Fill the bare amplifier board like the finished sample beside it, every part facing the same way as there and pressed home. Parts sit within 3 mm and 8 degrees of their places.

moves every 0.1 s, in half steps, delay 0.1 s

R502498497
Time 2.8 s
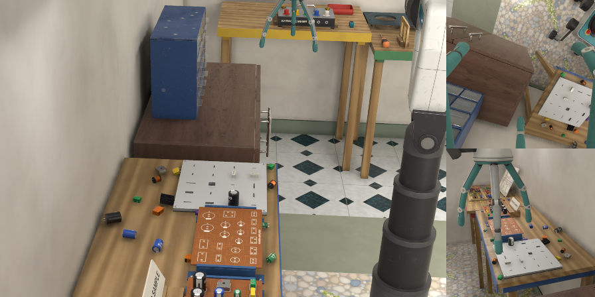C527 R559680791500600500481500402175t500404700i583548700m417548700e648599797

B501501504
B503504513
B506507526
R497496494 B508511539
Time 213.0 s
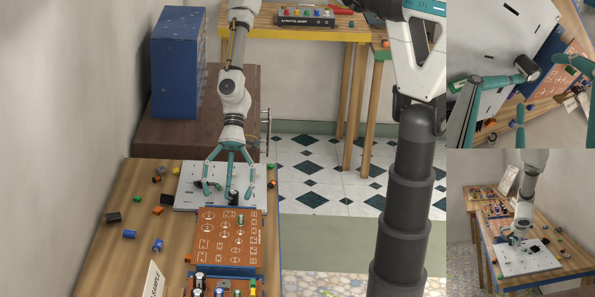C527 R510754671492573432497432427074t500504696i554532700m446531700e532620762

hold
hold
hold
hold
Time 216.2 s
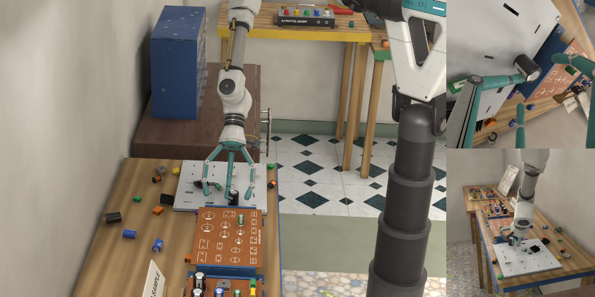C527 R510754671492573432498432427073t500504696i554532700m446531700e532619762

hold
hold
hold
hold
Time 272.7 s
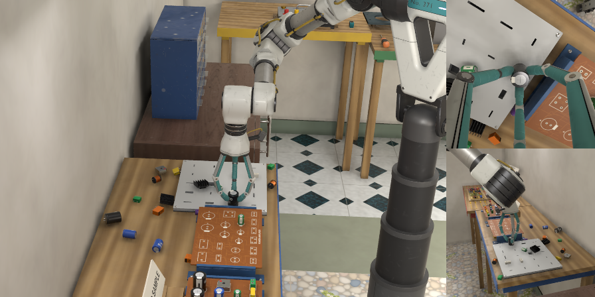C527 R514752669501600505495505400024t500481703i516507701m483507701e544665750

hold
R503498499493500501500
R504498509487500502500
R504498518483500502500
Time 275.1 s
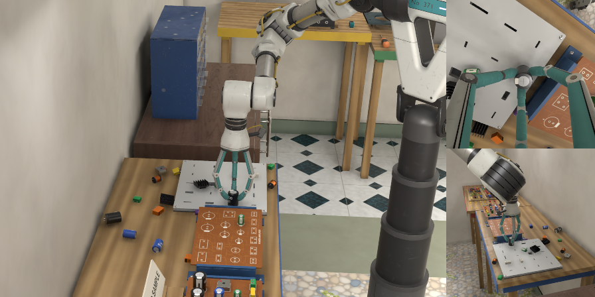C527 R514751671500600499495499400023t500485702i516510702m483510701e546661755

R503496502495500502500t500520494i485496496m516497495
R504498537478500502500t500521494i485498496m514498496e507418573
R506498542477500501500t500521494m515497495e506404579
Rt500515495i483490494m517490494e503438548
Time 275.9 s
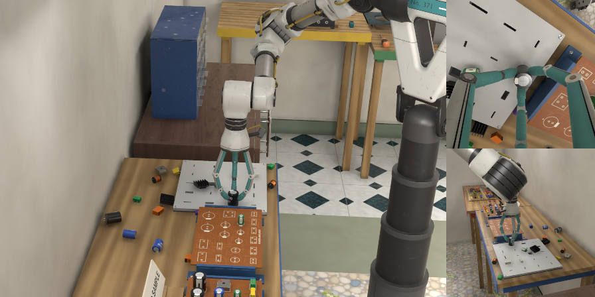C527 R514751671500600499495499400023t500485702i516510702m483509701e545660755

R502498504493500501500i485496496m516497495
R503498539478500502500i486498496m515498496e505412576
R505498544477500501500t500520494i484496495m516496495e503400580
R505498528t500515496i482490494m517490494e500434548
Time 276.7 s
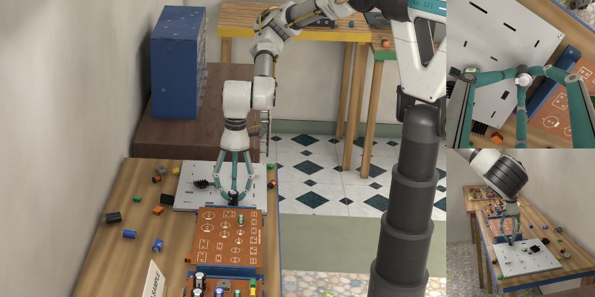C527 R514751670501600499495499400023t500485702i517510703m483509701e544659755

R502498504493500501500t500519494i484496495m516496495
R503498539478500502500i485497496e505410576
R505498544476500502500t500520494i483496495m517496495e503398580
R505498528i481489494m518490494e500432548
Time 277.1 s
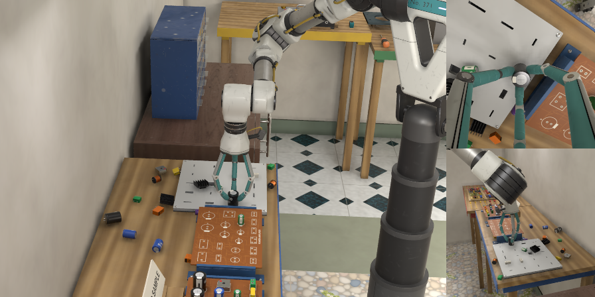C527 R514751670500600501495501400023t500485701i517510703m483510701e544660754

R501498489504500500500t500507498i481482492m519482492e501520487
R501498457522500498500
R501496450522500498500i481483492m519483492
R502496464t500515495i483491494m517491494
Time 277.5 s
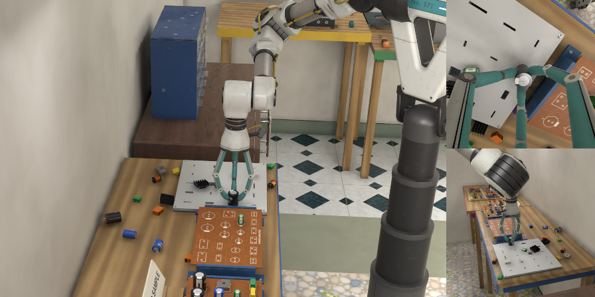C527 R514751670500600499495499400023t500485702i517509703m483509701e543659755

R504498505493500501500t500518495i485496496m516496495
R505498540478500502500i486497496m514498496e504410574
R505498544477500503500t500519495i484495495m516496495e500394578
R505498528t500516495i482490494m518490494e499432546
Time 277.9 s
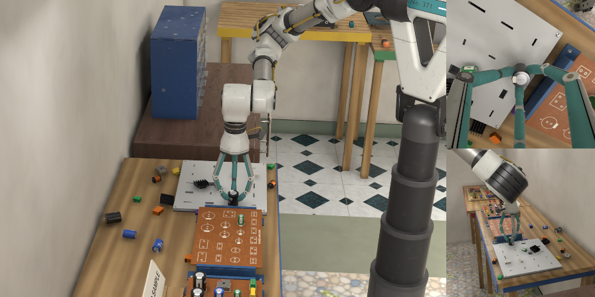C527 R514751670501600501495501400023t500485701i517509703m483510701e543659754

R503498490504500500500e501520487
R501498457520500497500
R501496450522500498500
R501496462t500516495i484492495m517492495
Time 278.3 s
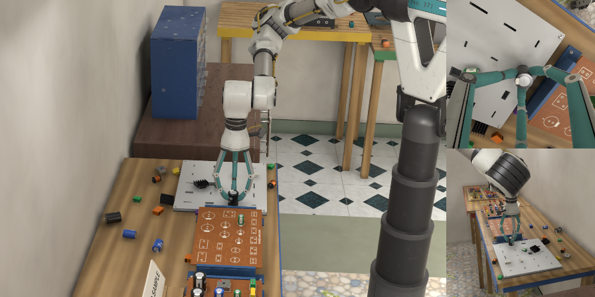C527 R514751671500600499495499400023t500487701i517510703m482510702e543658755

R503498502495500502500t500521494i485497496m515497496
R504498537478500502500t500522493i486498496m514499496e503408573
R506498542476498502500t500522493i485497496m515497496e501394576
R504498525486498501500t500516494i483490494m517490494
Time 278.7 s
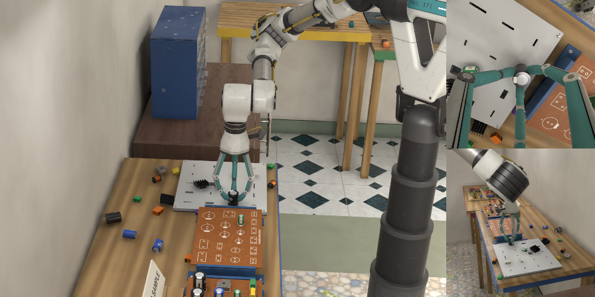C527 R514751671501600501494501400023t500487701i517511703m483511702e542659754

R502498488504500500500e502520485
R501498454519500499500e496582434
R500496447522500498500
R501496462t500516494i484491495m516492495
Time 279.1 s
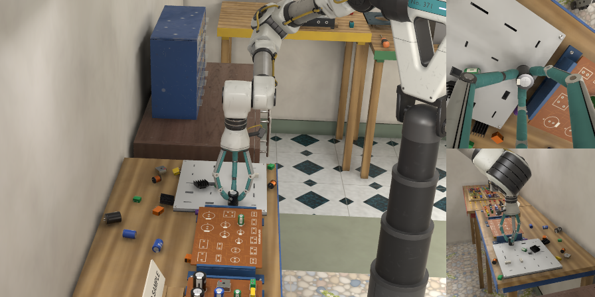C527 R514751671500600500495500400023t500488700i517512703m482511702e542657755

R504498500493500501500t500521493i486498496m514497496
R505498535477500503500t500521494i483495495m517495495e503406573
R505498540476500502500i483493494m517493494e498392577
Rt500512496i482486493m519487493e496430544
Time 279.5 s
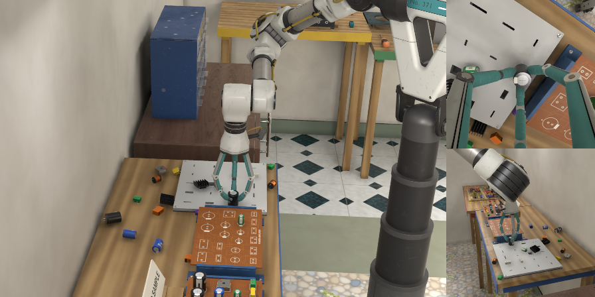C527 R514751671500600501495501400023t500488700i517512703m483511702e542658754

R502500488505500498500t500508497
R501498454521500500500e497584436
R502496448522498498500m519486493
R503496463512498500500t500515495i484491495m517493495
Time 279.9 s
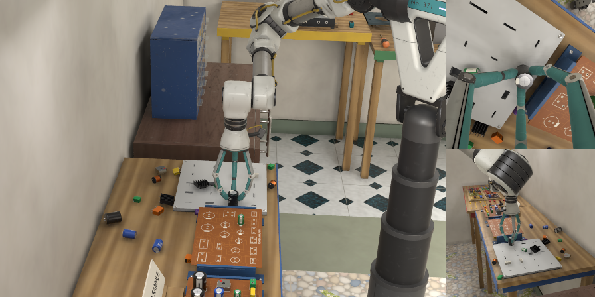C527 R514751671500600500495500400023t500486700i517510703m482509701e541656755

R502498504493500501500i486496496m516497496
R504498537478500502500i486498496m515498496e501406572
R506498542477500501500t500521494i485497496m516496495e497392574
R506498526i483491494m517491494e496428544
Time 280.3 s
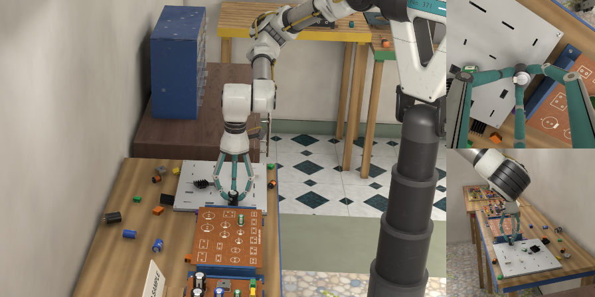C527 R514751670500600501495501400023t500487700i518510703m483510702e541657754

R502500485507500499500e507534483
R501498450523500499500e505604427
R501496445e501600420
R502496455512498500500t500517494i485493495m516494496
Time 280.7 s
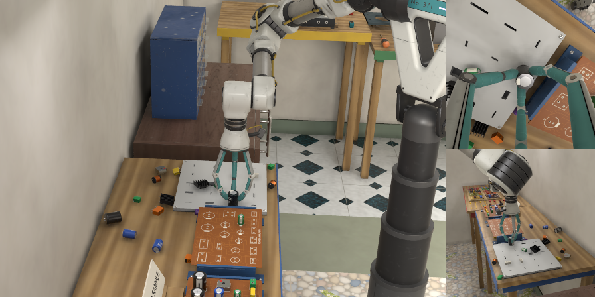C527 R514751671500600501495501400023t500488700i517511703m482510702e542657754

Rt500519494i483494495m517495495
hold
hold
hold
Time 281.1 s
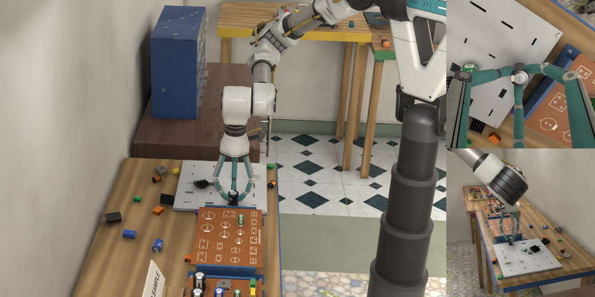C527 R514751669501600508495508400024t500480702i517505702m483505701e541664748

hold
hold
R505500516483500502500e502438557
R505500544471500502500e491366594
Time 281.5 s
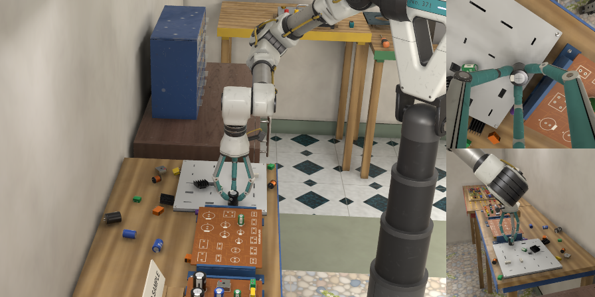C527 R514751668501600508495508400024t500480702i517504702m483504701e541665748

R506498547474500501500e488366585
R506498531484500500500t500513496i482488494m518488494e489408549
Rt500507498
Ri482483493m519484493
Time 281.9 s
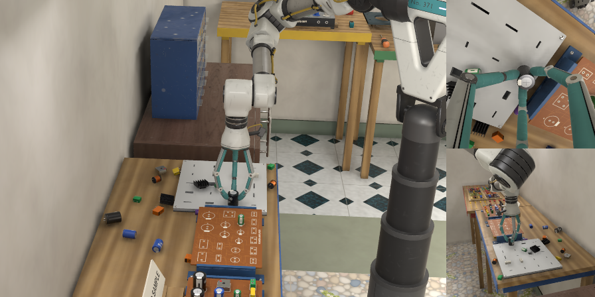C527 R514751672500600495495495400023t500492699i517515703m482514702e540648759

hold
Rt500506498i481483492m519488493
Rt500505498m519489493
hold
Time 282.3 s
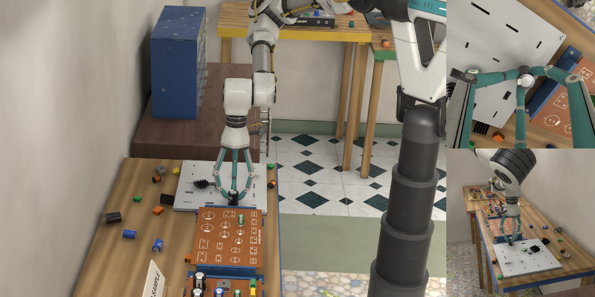C527 R514751673500600493495493400022t500491699i517514703m482510702e540647760

Rt500487500i518511501m483511501
Rt500485501i520512501m481516502
Rt500483501i522514502m480520503
Rt500482501i516508498m483512499
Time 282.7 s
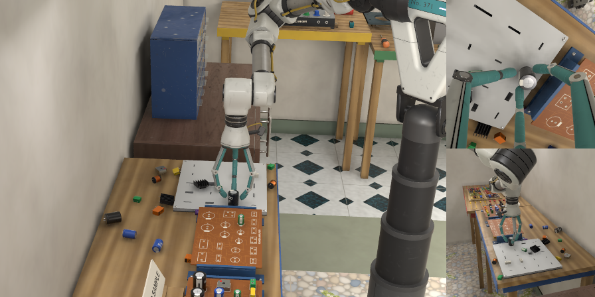C527 R514751674500600494495494400046t500481699i529520704m471516703e540646760

Rt500482500i510503496m489505497
Rt500481500i505500496m495500496
Rt500484499i501498497
hold
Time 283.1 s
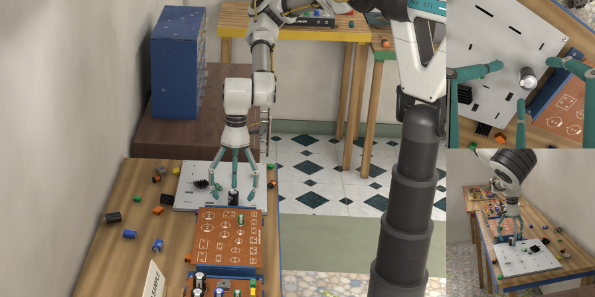C527 R514751674500600494495494400085t500459700i545528701m455527701e540646760

hold
hold
R502486497
R503474495
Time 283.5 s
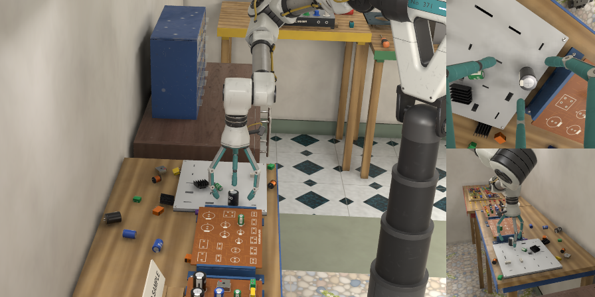C527 R514751674500600494495494400090t500448699i544526700m455526700e540646760

R501458489507500499500
R501450489513500501500
R501460489
hold
